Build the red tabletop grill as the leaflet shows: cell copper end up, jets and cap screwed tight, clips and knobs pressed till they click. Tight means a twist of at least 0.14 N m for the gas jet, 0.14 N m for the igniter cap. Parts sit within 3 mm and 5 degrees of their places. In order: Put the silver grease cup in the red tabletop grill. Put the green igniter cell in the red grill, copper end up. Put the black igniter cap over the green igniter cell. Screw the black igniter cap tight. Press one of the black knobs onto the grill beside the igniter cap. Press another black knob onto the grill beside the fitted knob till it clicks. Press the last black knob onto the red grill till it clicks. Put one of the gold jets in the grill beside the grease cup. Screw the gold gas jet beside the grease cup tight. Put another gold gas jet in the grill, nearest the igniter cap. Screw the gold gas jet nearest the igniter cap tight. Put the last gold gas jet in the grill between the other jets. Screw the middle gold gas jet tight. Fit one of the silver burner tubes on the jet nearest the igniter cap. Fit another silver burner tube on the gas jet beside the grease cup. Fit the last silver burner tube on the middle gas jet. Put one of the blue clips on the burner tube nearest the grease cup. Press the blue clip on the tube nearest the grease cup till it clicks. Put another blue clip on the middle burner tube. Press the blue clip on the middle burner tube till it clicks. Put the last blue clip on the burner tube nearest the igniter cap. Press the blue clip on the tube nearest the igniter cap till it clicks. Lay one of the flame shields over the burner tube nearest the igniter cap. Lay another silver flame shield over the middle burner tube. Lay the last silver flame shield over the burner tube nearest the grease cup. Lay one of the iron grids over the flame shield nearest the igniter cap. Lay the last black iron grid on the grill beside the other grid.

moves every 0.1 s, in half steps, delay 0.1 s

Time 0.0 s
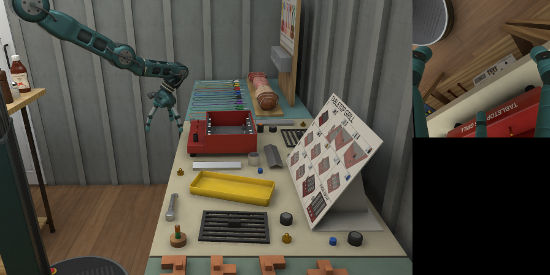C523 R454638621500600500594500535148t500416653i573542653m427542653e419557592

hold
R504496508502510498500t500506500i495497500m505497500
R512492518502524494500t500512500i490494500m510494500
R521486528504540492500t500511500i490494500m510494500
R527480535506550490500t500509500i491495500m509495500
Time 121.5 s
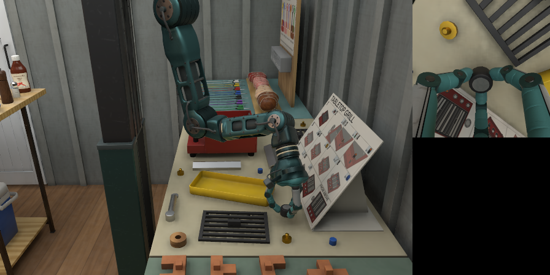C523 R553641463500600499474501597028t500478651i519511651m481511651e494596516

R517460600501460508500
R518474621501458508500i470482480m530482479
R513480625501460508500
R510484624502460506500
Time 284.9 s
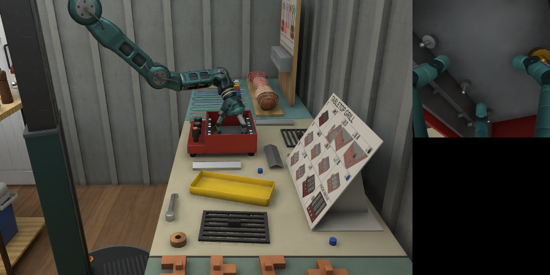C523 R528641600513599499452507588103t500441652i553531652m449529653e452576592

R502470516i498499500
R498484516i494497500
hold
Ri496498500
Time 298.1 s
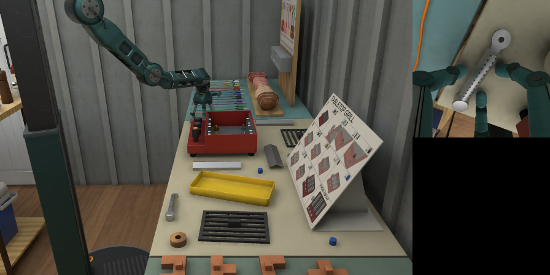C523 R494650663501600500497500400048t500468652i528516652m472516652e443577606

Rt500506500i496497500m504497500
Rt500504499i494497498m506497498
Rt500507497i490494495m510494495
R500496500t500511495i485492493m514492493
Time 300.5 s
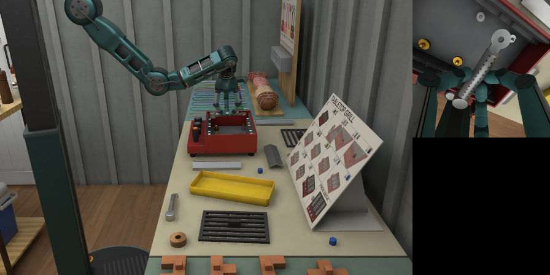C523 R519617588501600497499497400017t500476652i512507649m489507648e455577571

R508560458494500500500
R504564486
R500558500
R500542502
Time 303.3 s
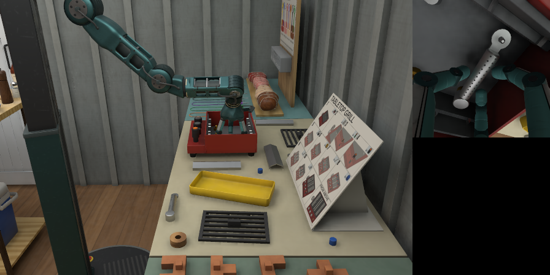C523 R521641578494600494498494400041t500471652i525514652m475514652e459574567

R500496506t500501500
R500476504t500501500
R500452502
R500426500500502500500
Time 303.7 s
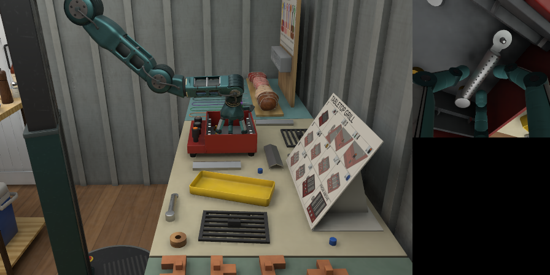C523 R521639579494600494497494400042t500472652i525515652m475515652e458574568

R496412490500508500500
R484420454500526500500
R471442416500544498500
R461470390500550498500
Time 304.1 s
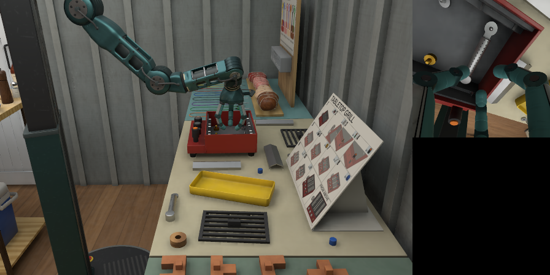C523 R519621573495600495485494401041t500472652i525515652m475515652e454577564

R455494380500548498500
R451514380498546500500
R449524382496546500500
R447528386496546500500
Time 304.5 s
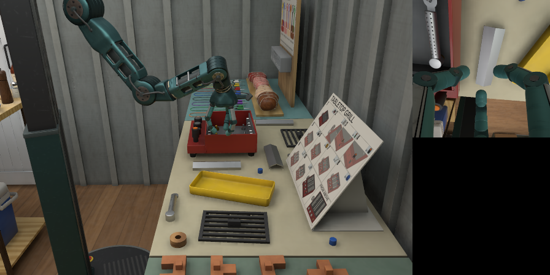C523 R511620552495600497456495410041t500472652i525515652m475515652e447582556

R443528389498546498500
R441528389498546498500
R437526389498546498500
R435524391498546498500
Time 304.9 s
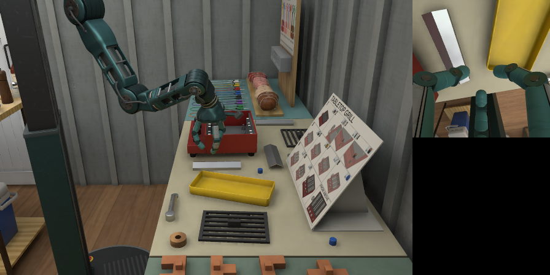C523 R499625528495600497429494430041t500472652i525515652m475515652e436587549

R433522395498546498500
R431520395498548496500
R429520397498548496500
R429518403500546498500
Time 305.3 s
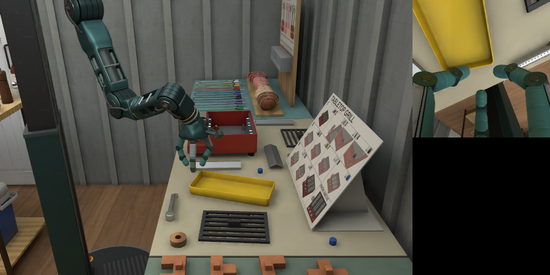C523 R484631502497600499407497462041t500472652i525515652m475515652e424589542

R433518411500544498500
R445520426498542496500
R458522446498538496500
R476526470500526498500
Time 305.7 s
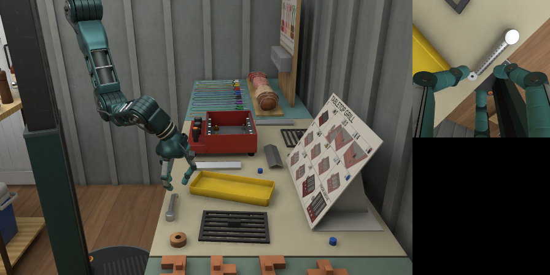C523 R472634487499600500401499490041t500472652i525515652m475515652e420589539

R490530490500514500500
R498522498
R500508500
hold
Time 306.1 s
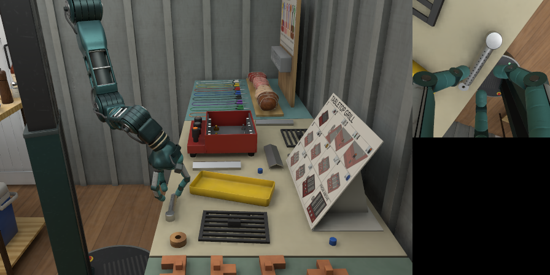C523 R468640483499600500400499503041t500472652i525515652m475515652e418590539

hold
R502522504t500496500i503501500m497502500
R502544504500500498500
R502546504
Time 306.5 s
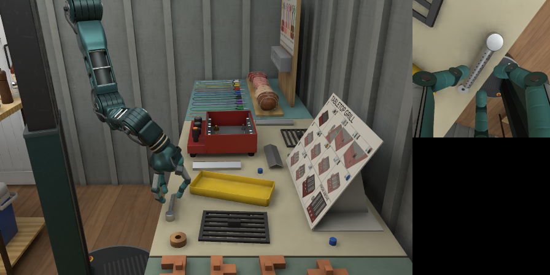C523 R469644483500600500400500502046t500469652i527516652m473516652e417590540

R500534500
R500524500
R500516500
R500508500
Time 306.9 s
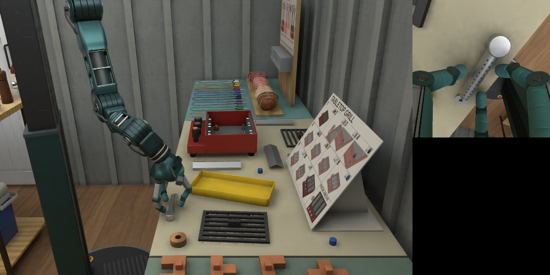C523 R469650483500600500400500503048t500468652i528516652m472516652e417590540

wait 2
Rt500502500i498499500m502499500
Rt500508500i493496500m507496500
Rt500511500i490494500m510494500
Rt500506500i496497500m505497500
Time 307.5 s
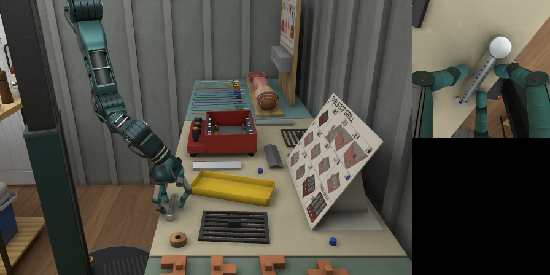C523 R469650483500600500400500503044t500470652i526515652m474515652e417590540

Rt500503499i495497498m505497498
Rt500506497i491495496m508495496
R500496500t500510496i487493494m512493494
R500478500t500509496
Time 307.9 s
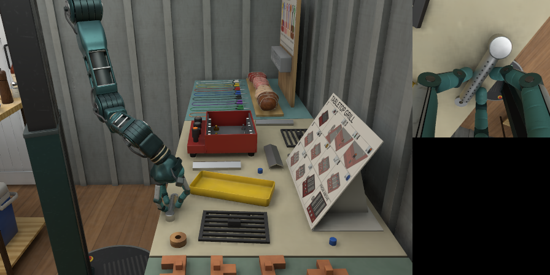C523 R469650483500600500400500503025t500477652i517510651m483510650e417590540

R500456500498498500500t500510496i491495496m509495496
R502438500494490502500t500511496m507496497
R506434500492478504500
R512440494484462508500
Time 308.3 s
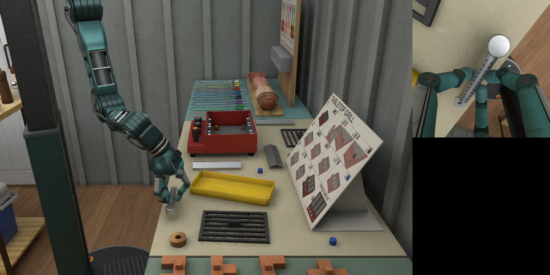C523 R469640483500600497400500498019t500476652i512507649m487507649e418590540

R516452490478450512500
R518464488476444516500
R522466486474442516500
R522468486474440514500
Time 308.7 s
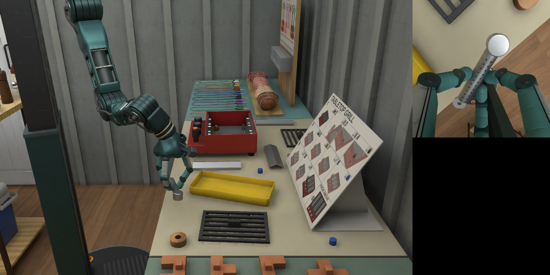C523 R472632481495598483406490468018t500476652i512507649m487507649e421588538

R524468486476440514500
R526470486476442514500
R528470482474442514500
R530472480474442512500
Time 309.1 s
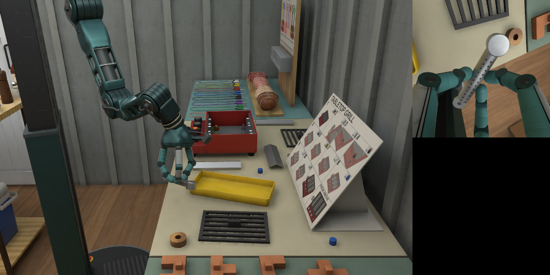C523 R477625477497593463429472435018t500476652i512507649m488507649e427586536

R532474478474442512500
R534478480472442510500
R536480478470442510500
R536480478470442510500
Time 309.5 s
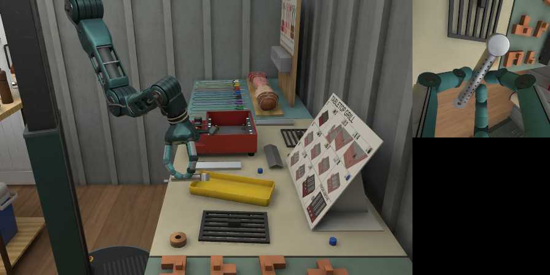C523 R484620472508584447464452420018t500476652i512507649m488507649e431584535

R534480478472442510500
R532480480474444510500
R530480484476448510500
R524482486480454508500
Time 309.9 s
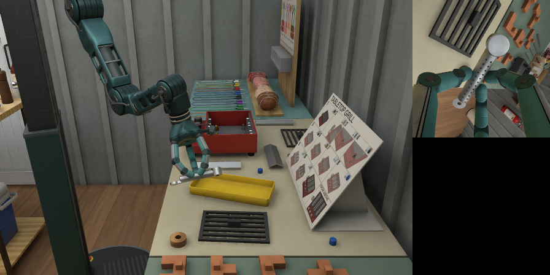C523 R492615467529572437506433426018t500476652i512507649m488507649e433582535

R518484490486462508500
R510490494492478504500
hold
hold
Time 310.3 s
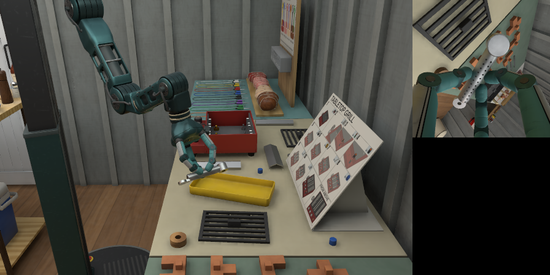C523 R496612465540569439524428435018t500476652i512507649m488507649e434581534

hold
B497500502
B487500510
B472499521
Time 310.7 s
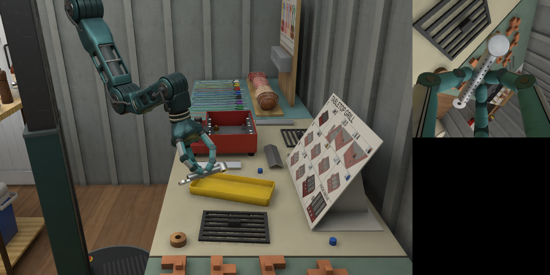C523 R496612465540568439525428435018t500476652i512507649m488507649e434581534

R494496500 B458499533
B448498540
B441497545
R496498500 B437497548
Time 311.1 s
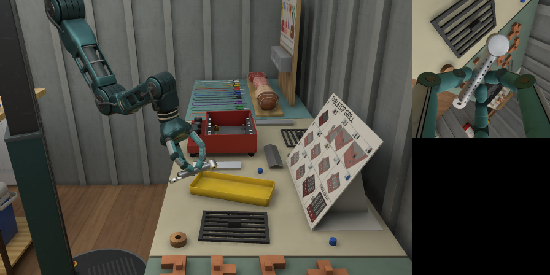C523 R487612470546568443530428438018t500476652i512507649m488507649e422581533

B438497545
B444498541
B453498535
B465499526
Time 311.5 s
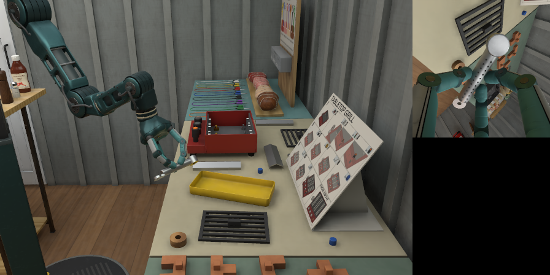C523 R475612475553568449538428442018t500476652i512507649m488507649e402581529

B479499515
R506502501 B494499506
B508499507
B520500516
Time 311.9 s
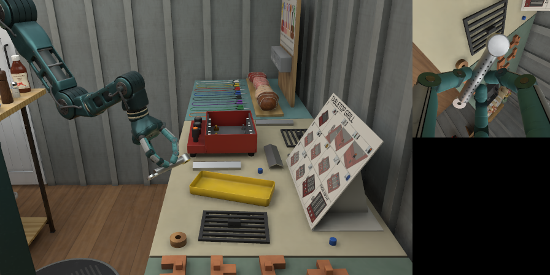C523 R472612476555568452540428444018t500476652i512507649m488507649e394581527

B532500529
R504500507 B542501540
B552502549
B559503557
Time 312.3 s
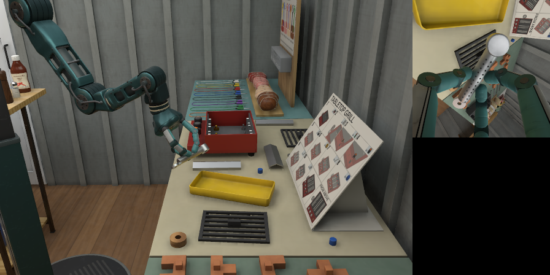C523 R492612502560568458546428448018t500476652i512507649m488507649e410581544

B564503560
R502500505 B567503562
B568504564
B568504564
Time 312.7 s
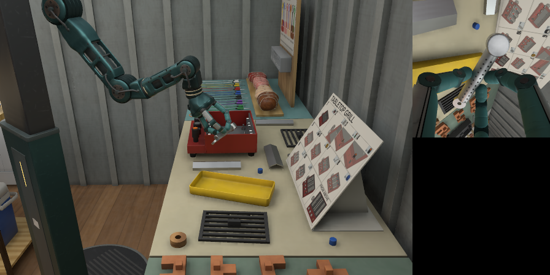C523 R516612542565569468554428456018t500476652i512507649m488507649e425581566

B564503560
R497498501 B558503554
B551503549
B543502540
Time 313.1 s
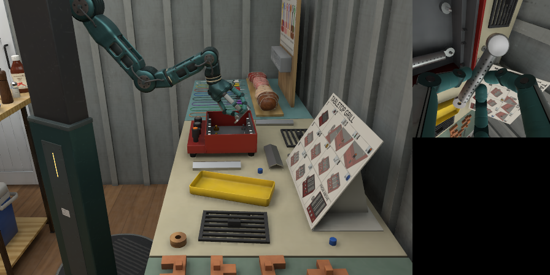C523 R535612595570569480561428467018t500476652i512507649m488507649e443581605

B532501528
R495498493 B520501518
R495498490
hold
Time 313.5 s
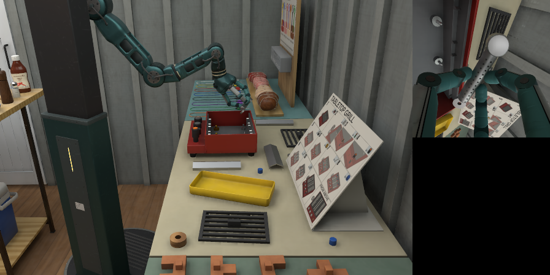C523 R539613613571568484563428471018t500476652i512507649m488507649e446581617

hold
hold
hold
R503500506
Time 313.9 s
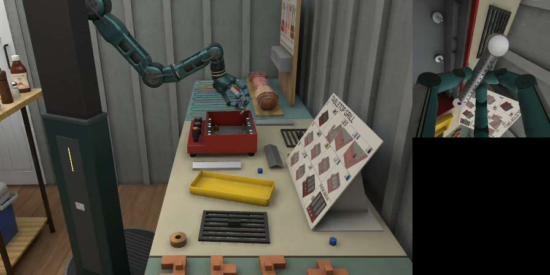C523 R538612610571568485563428470018t500476652i512507649m488507649e446581617

hold
hold
hold
hold
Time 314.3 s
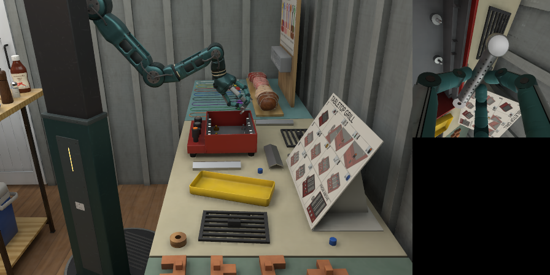C523 R539612611571568485563428471018t500476652i512507649m488507649e446581617

hold
R504502513494484500500
R510504521487466502500
R513504529482452505500
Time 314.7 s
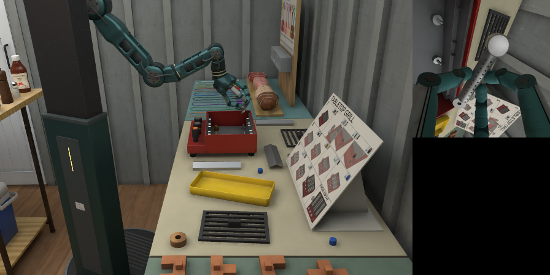C523 R539613613572568488565427477018t500476652i512507649m488507649e446581617

R513502532479446505500
R513500532477440506500
R510500530479438507500
R509498528479438510500
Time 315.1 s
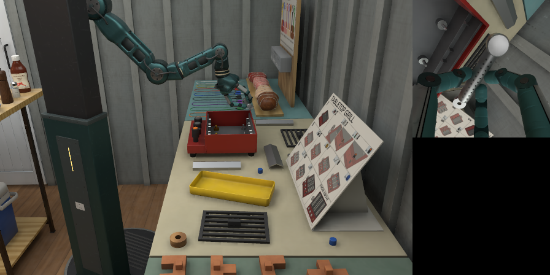C523 R542613619570571507569430516018t500476652i512507649m488507649e450579618

R503498525479440513500
R500496520480440514500
R496496516479440516500
R490496510478440520500
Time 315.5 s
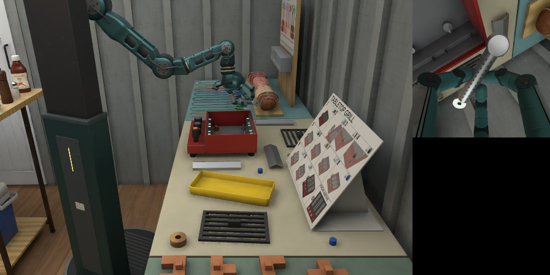C523 R542613625556579525559441555018t500476652i512507649m488507649e456573619

R485498505476442522500
R477500500475444523500
R470502502474446524500
R460506504472446526500
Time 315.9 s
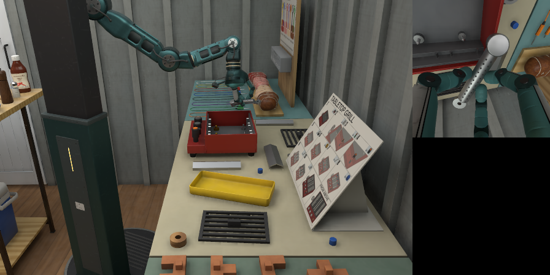C523 R538613626531591528538461584018t500476652i512507649m488507649e462566621

R451516502469448526500
R439536505466454526500
R434554508468462522500
R452566506479476513500
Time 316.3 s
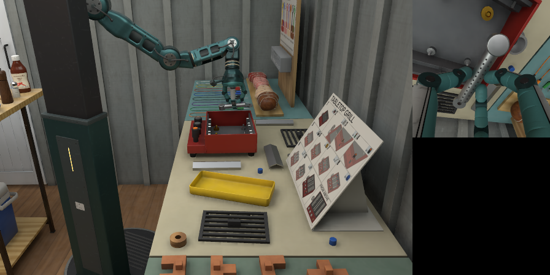C523 R527619626505599513510486599018t500476652i512507649m488507649e461566626

R479568502492490506500
R497558500
R500546500500500500500
R500524500
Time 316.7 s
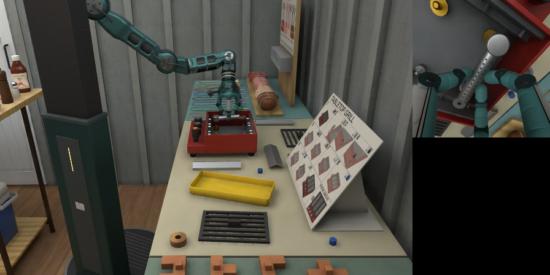C523 R522632626500600507503493600018t500476652i512507649m488507649e457570629

hold
hold
hold
R503504497502500507500
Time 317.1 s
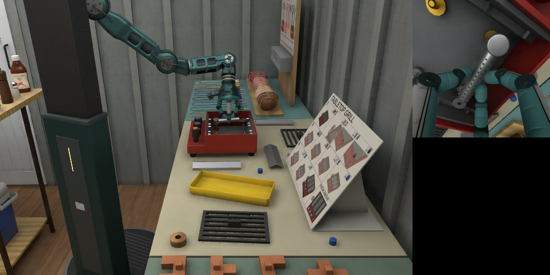C523 R522634626500600507503493600018t500476652i512507649m488507649e457570629

R504510496500500514500
R504512496500500511500
R501518499
R497520500
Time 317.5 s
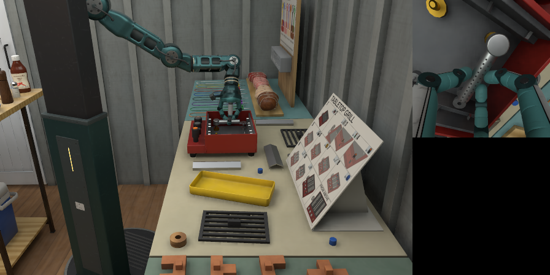C523 R522637626493599507503493600018t500476652i512507649m488507649e463564629

R499516501
R500512500
R500508500
R500506500
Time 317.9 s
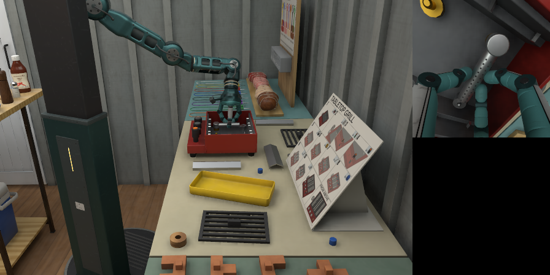C523 R522640626493600507503493600018t500476652i512507649m488507649e464562629

hold
hold
hold
Rt500510496i497498498m504498498
Rt500504498i503502501m497502501
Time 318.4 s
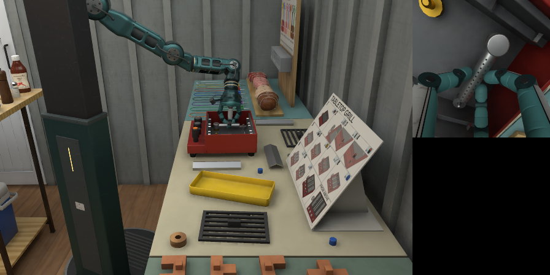C523 R522640626493600507503493600018t500476652i512507649m488507649e464562629

Rt500498499i510506503m490506503
Rt500496500i513507504m488507504
Rt500495500i512507503m489507503
Rt500497501i506504502m494503502
